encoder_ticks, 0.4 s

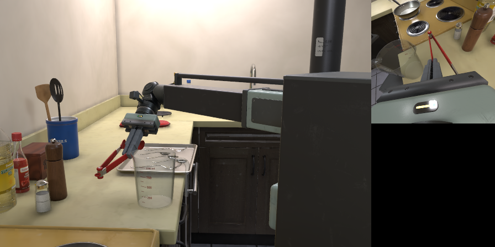R joints -89 309 47 -112 -110, -112 735 122, -68 -37 -63, -48 88 0, 4. Torso joints 695. Camera -654 -128 410, 66 73 -19, 74 -67 0
1033,309,2580,771,797,4,695

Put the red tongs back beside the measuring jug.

1036,310,2591,766,799,0,647
